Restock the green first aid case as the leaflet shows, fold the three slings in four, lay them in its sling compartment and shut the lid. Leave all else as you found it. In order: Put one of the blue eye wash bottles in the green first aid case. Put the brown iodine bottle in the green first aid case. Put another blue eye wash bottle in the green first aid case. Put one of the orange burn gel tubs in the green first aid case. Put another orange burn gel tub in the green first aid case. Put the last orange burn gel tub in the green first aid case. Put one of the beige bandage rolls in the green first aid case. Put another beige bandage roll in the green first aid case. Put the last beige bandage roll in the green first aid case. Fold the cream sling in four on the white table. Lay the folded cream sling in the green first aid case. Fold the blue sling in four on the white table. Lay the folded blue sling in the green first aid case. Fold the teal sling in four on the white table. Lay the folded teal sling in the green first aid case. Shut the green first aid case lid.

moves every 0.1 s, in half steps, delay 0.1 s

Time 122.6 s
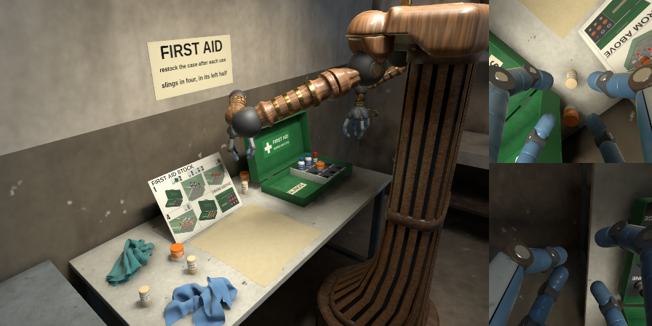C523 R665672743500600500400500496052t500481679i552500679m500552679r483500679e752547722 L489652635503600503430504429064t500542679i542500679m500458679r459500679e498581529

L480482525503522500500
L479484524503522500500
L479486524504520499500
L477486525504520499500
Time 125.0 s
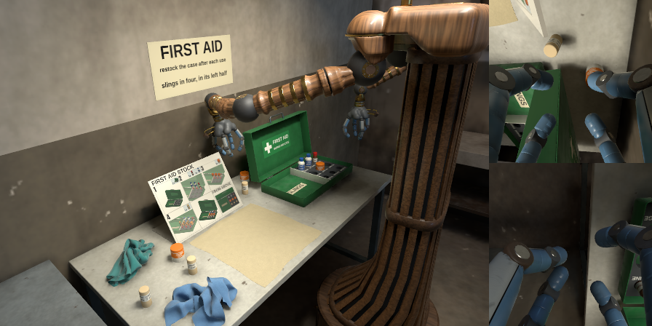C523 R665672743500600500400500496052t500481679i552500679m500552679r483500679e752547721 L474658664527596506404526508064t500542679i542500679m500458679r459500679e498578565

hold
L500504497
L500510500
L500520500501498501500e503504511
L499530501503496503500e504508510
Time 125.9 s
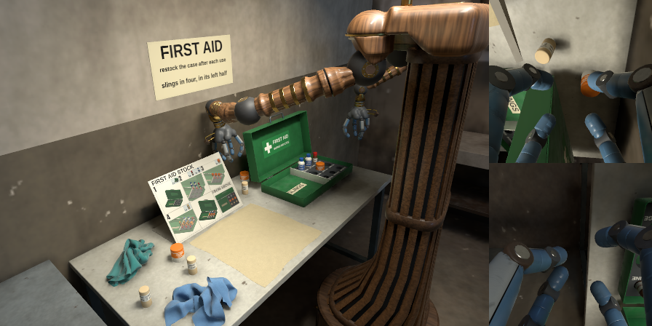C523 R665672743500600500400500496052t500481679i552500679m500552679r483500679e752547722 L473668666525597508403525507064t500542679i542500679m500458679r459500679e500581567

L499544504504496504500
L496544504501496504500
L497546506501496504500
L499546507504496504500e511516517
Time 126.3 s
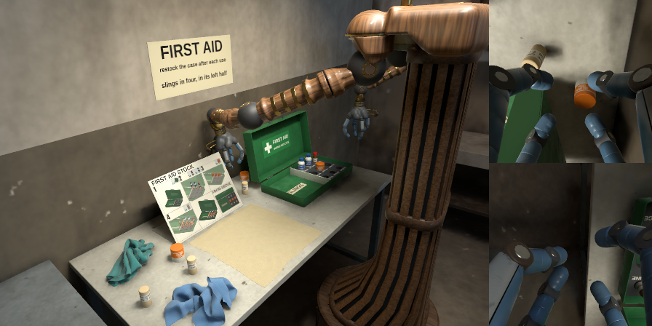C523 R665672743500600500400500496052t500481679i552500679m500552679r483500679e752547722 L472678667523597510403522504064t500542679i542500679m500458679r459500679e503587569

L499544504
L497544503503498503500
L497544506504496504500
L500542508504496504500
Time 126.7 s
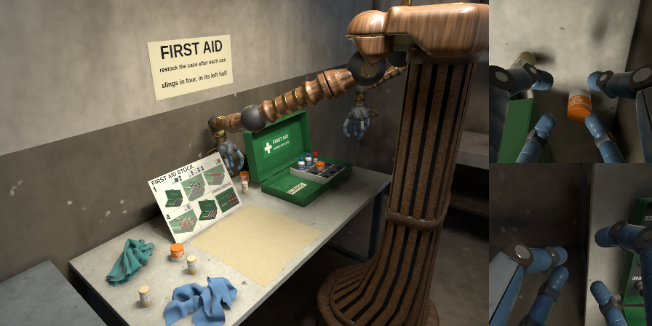C523 R665672743500600500400500496052t500481679i552500679m500552679r483500679e752547722 L471689669521597512402520503064t500542679i542500679m500458679r459500679e505591572

L510534516504494501500
L520526523507494499500
L525514531509494497500
L528508531507492496500
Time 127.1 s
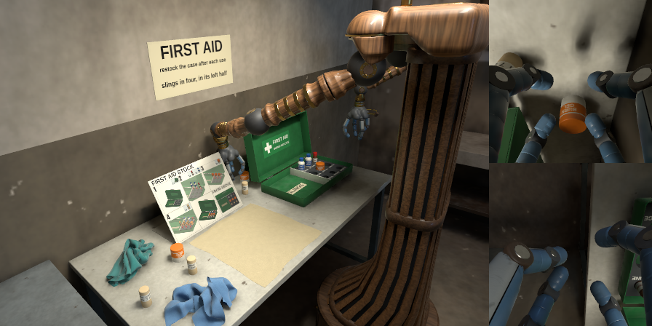C523 R665672743500600500400500496052t500481679i552500679m500552679r483500679e752547722 L473697674520597516402520500064t500542679i542500679m500458679r459500679e509595576

L528506528506492497500e510504518
L524504524506494497500
L514500517
L508500509504498499500
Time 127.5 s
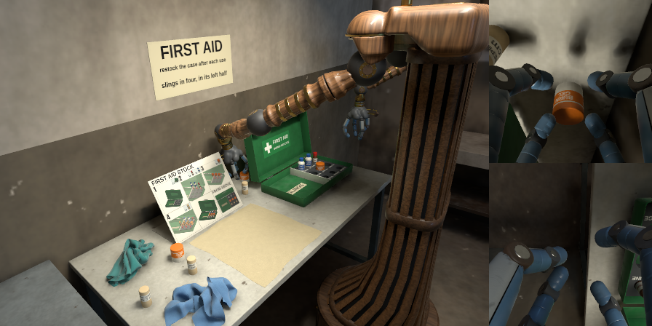C523 R665672743500600500400500496052t500481679i552500679m500552679r483500679e752547722 L479699681521595521403523495064t500542679i542500679m500458679r459500679e511597579

hold
L503498497
hold
hold
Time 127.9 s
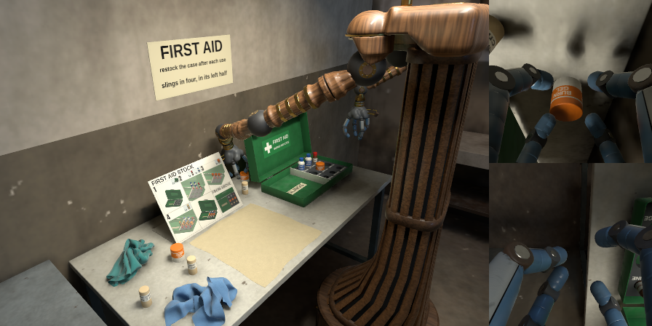C523 R665672743500600500400500496052t500481679i552500679m500552679r483500679e752547722 L480699683522595523403523495064t500542679i542500679m500458679r459500679e511598579

L501500499
L506502500499500499500
L511502506497500497500
L515504510499500496500
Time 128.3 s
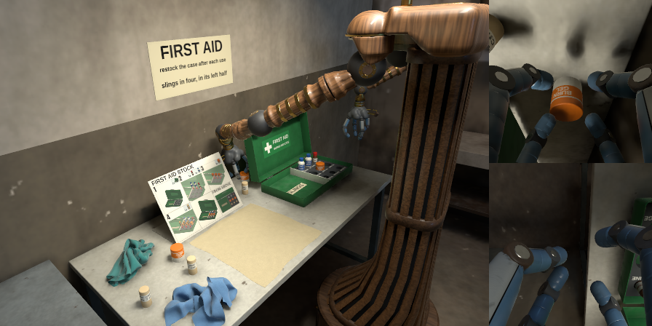C523 R665672743500600500400500496052t500481679i552500679m500552679r483500679e752547722 L480699683522595523403524495064t500542679i542500679m500458679r459500679e512598580

L517506511497500494500
L517506511494500494500
L520506514494500494500
L521508513496500496500
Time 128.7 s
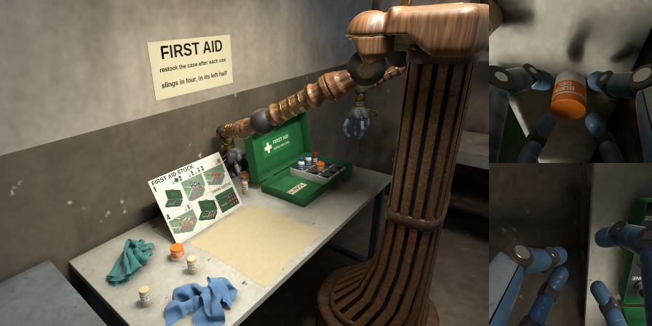C523 R665672743500600500400500496052t500481679i552500679m500552679r483500679e752547722 L483701686526594521404527494064t500542679i542500679m500458679r459500679e515597587

L518512510496500499500
L514516506494500500500
L511518503494500503500
L507516501496498504500
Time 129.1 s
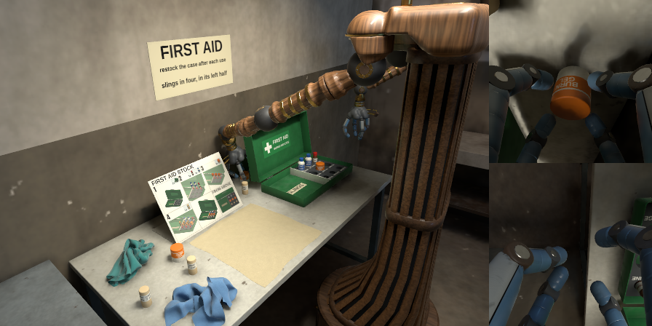C523 R665672743500600500400500496052t500481679i552500679m500552679r483500679e752547722 L487704689528594516405530493064t500542679i542500679m500458679r459500679e519597596

L504510499497498503500
L503504497497500503500
hold
hold
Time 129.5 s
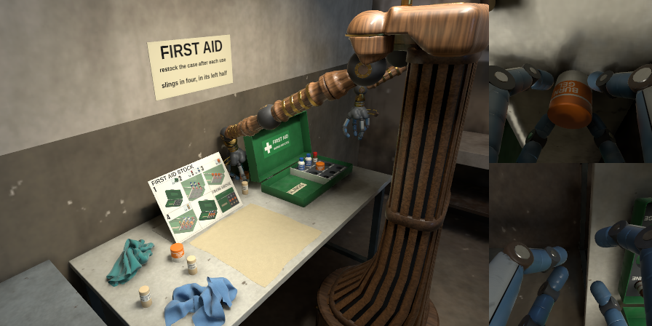C523 R665672743500600500400500496052t500481679i552500679m500552679r483500679e752547722 L488707690527595514404528491064t500542679i542500679m500458679r459500679e522597600

L501498496
hold
Lt500497500i497500500m500503500r503500500
Lt500494500i495500500m500505500r505500500
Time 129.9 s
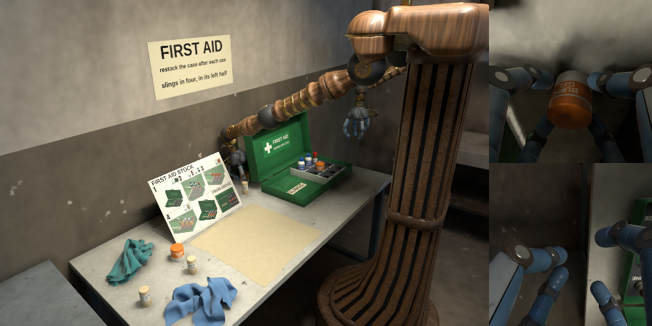C523 R665672743500600500400500496052t500481679i552500679m500552679r483500679e752547722 L488708690526596513404527491064t500542679i542500679m500458679r459500679e523597601

Li495500500m500505500r505500500
Lt500494500i495500500m500505500r505500500
Lt500495500i495500500m500505500r505500500
Lt500499500i499500500m500501500r501500500
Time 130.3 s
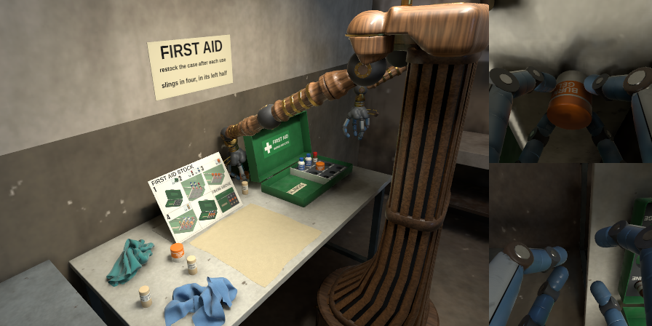C523 R665672743500600500400500496052t500481679i552500679m500552679r483500679e752547722 L488708690526596513404527491053t500536679i537500679m500463679r463500679e523597601

Lt500495497i493500497m500509496r508500496
Lt500489494i486500493m500516492r516500492
Lt500486493i482500491m500521490r520500490
Lt500486494r519500492
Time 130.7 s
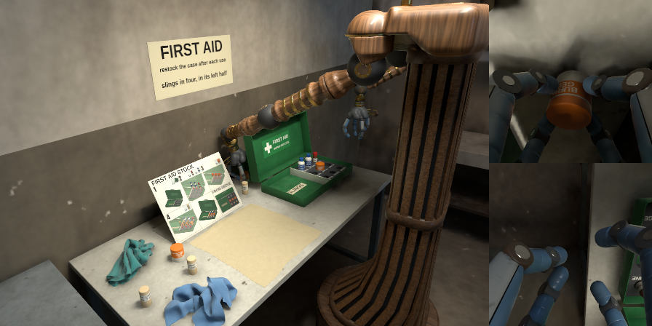C523 R665672743500600500400500496052t500481679i552500679m500552679r483500679e752547722 L488708690526596513404527491050t500534679i533500678m500465679r465500678e523597601

Lm499519492
hold
hold
hold
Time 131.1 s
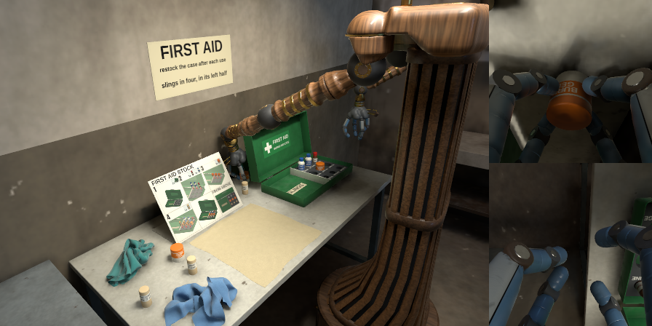C523 R665672743500600500400500496052t500481679i552500679m500552679r483500679e752547722 L488708690526596513404527491048t500534678i533500677m500466678r466501678e523597601

hold
L503494494
hold
hold
hold
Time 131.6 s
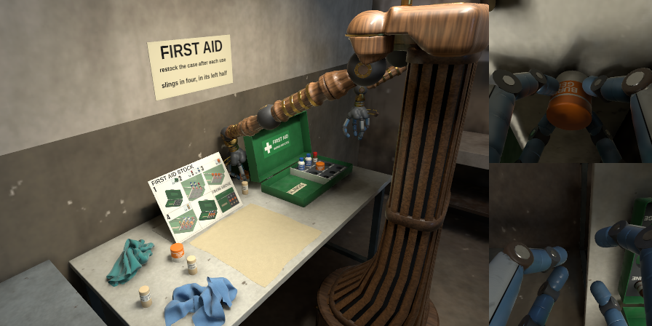C523 R665672743500600500400500496052t500481679i552500679m500552679r483500679e752547722 L488707690526596513404527491048t500534678i533500677m500466678r466501678e522597600

L500492494501500499500
L499486493504500499500
L494478489506500497500
L487474482509500497500
L479472476510502501500
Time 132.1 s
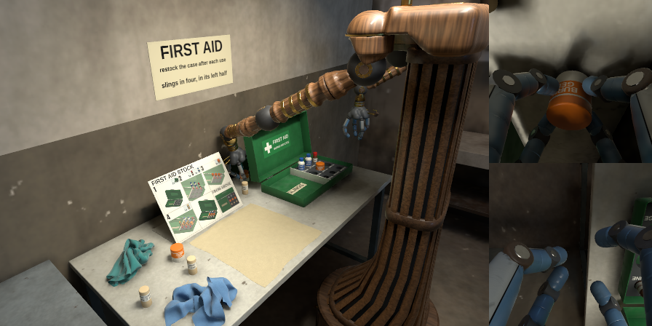C523 R665672743500600500400500496052t500481679i552500679m500552679r483500679e752547722 L487705689527595515404528492048t500534678i533500677m500466678r466501678e520597596

L473474470508502506500e469496449
L472476469507500507500e472492452
L471480467506502509500
L471484464501504507500
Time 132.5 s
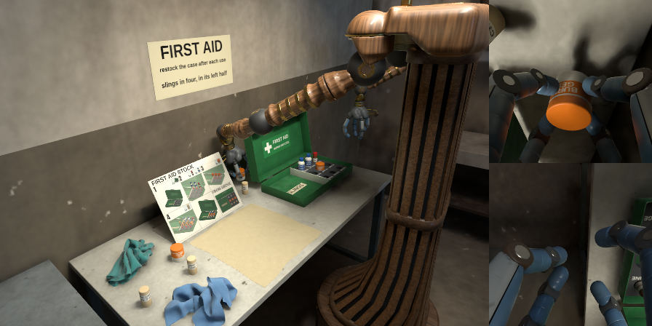C523 R665672743500600500400500496052t500481679i552500679m500552679r483500679e752547721 L483700684524595520404526494048t500534678i532500677m500466678r466501678e512597582

L472486463496506504500
L472488463493506504500
L472488463493506504500
L478482466494508503500
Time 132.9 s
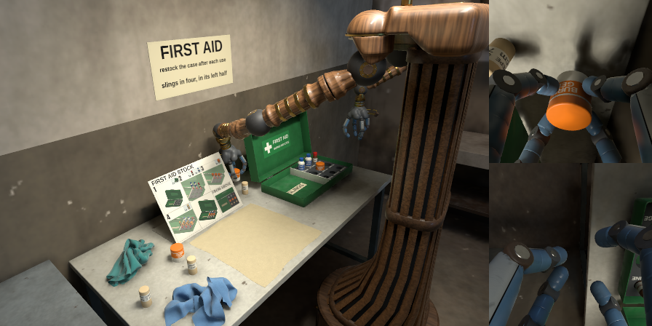C523 R665672743500600500400500496052t500481679i552500679m500552679r483500679e752547722 L475697676520596518402520498048t500534678i532500677m500466678r466501678e509596576

L485472470496506501500
L493462479494504500500e487476493
L499454484496504499500e484474496
L504450490497504497500e487476496
